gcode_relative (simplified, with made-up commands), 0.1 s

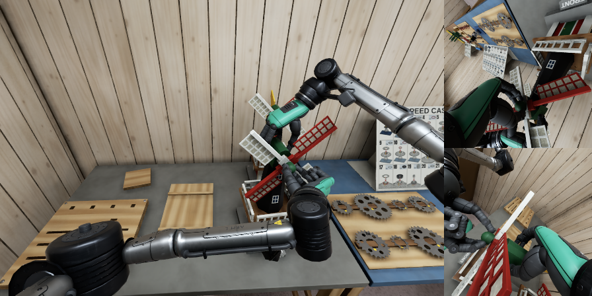R 554 -188 1171, 0 0 -100, -10 100 0, 44, tips 15 17 124, 24 76 125, 6 77 125, -10 40 60, -21 40 54. L 470 -196 1163, 99 13 3, -13 85 50, 18, tips 15 -31 124, 23 -63 125, 5 -64 125, -10 -43 56, -22 -41 51. Base. Head -3 31. Camera 97 -5 1470, 84 -4 -53, -5 -100 0

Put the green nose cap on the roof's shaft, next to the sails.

T1 G91 G1 X-0.9 Y0.1 Z0.0 A0.0 B0.0 C0.0 S29.2
T1 M100 (ring) 0.1 1.0 -1.6
T1 M100 (little) 0.0 0.6 -1.2
T2 G91 G1 X2.5 Y-0.1 Z-0.1 A0.0 B0.0 C0.0 S2.6
